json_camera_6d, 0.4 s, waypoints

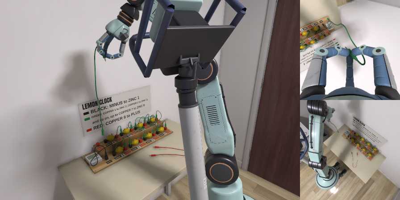R -185 -177 710, -56 77 29, -82 -55 -12, 8, tips 0 -11 131, 11 6 132, -11 6 133. Base. Camera 697, -4 -94 -34
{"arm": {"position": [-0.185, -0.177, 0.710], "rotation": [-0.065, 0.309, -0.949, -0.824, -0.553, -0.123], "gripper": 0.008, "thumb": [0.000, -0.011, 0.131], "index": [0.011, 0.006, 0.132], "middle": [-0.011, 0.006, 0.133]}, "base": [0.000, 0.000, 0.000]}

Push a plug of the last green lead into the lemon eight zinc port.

{"arm": {"position": [-0.185, -0.177, 0.710], "rotation": [-0.065, 0.309, -0.949, -0.823, -0.554, -0.124], "gripper": 0.000, "thumb": [-0.001, -0.011, 0.132], "index": [-0.004, 0.002, 0.121], "middle": [0.005, 0.003, 0.121]}, "base": [0.000, 0.000, 0.000]}
